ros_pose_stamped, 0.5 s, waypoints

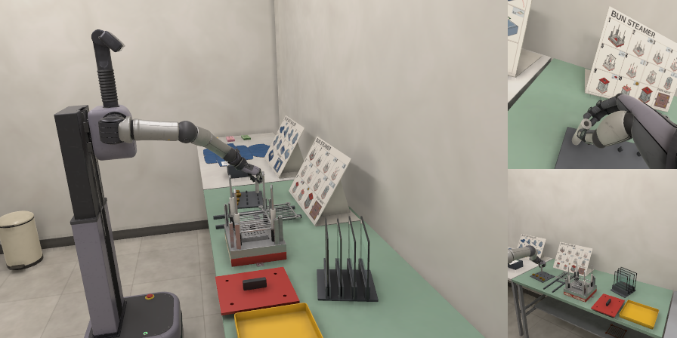R 659 66 853, 20 39 -90, 89 -45 0, 15, tips 13 26 105, 20 54 106, 5 53 106, -8 34 55. Base. Camera 362 -1840 1503, 14 95 -29, 98 -17 -6
pose: {position: {x: 0.6589, y: 0.0658, z: 0.8531}, orientation: {x: -0.830, y: -0.510, z: -0.191, w: 0.117}}
gripper: {position: 0.0151}
thumb: {thumb_x: 0.0129, thumb_y: 0.0257, thumb_z: 0.1050}
index: {index_x: 0.0200, index_y: 0.0540, index_z: 0.1061}
middle: {middle_x: 0.0049, middle_y: 0.0528, middle_z: 0.1056}
ring: {ring_x: -0.0083, ring_y: 0.0340, ring_z: 0.0551}
base: {forward: 0.0000, left: 0.0000, turn_left: 0.000}

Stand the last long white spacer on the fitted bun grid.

pose: {position: {x: 0.6581, y: 0.0668, z: 0.8501}, orientation: {x: -0.828, y: -0.513, z: -0.191, w: 0.118}}
gripper: {position: 0.0000}
thumb: {thumb_x: 0.0141, thumb_y: 0.0440, thumb_z: 0.0981}
index: {index_x: 0.0182, index_y: 0.0434, index_z: 0.1029}
middle: {middle_x: 0.0049, middle_y: 0.0438, middle_z: 0.1015}
ring: {ring_x: -0.0083, ring_y: 0.0341, ring_z: 0.0518}
base: {forward: 0.0000, left: 0.0007, turn_left: -0.001}
